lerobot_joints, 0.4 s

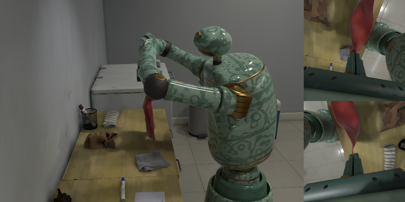R joints 128 48 -82 119 160 -127 31, 432 -187 1021, 0 4 -100, 100 -2 0, 2. L joints 120 11 -74 99 156 -133 54, 435 -4 1022, 0 -1 -100, -100 -4 0, 2. Torso joints 184. Base. Camera 476 1404 1482, -3 -94 -33, -100 4 -3
{"right_j1.pos": 127.9, "right_j2.pos": 48.2, "right_j3.pos": -82.0, "right_j4.pos": 118.6, "right_j5.pos": 160.3, "right_j6.pos": -126.8, "right_j7.pos": 30.6, "right_grip.pos": 2, "left_j1.pos": 120.0, "left_j2.pos": 11.1, "left_j3.pos": -73.8, "left_j4.pos": 99.1, "left_j5.pos": 156.4, "left_j6.pos": -133.1, "left_j7.pos": 53.7, "left_grip.pos": 2, "t1.pos": 184.0, "forward.pos": 0.0, "left.pos": 0.0, "turn_left.pos": 0.0}

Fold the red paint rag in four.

{"right_j1.pos": 130.2, "right_j2.pos": 47.2, "right_j3.pos": -83.8, "right_j4.pos": 118.1, "right_j5.pos": 162.5, "right_j6.pos": -128.8, "right_j7.pos": 31.8, "right_grip.pos": 2, "left_j1.pos": 120.3, "left_j2.pos": 10.6, "left_j3.pos": -74.2, "left_j4.pos": 98.9, "left_j5.pos": 157.6, "left_j6.pos": -134.0, "left_j7.pos": 52.0, "left_grip.pos": 1, "t1.pos": 184.0, "forward.pos": 0.0, "left.pos": 0.2, "turn_left.pos": 0.0}
